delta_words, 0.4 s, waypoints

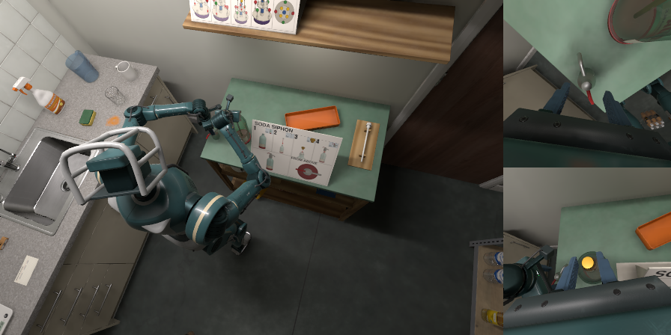R -229 1058 674, 8 77 64, 99 0 -13, 34. L -387 1224 692, 0 100 0, 29 0 -96, 62. Base. Camera 1331, -12 93 34, 99 13 0

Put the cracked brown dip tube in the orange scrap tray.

R right 0 close 4 L tipaway 0 B500500500
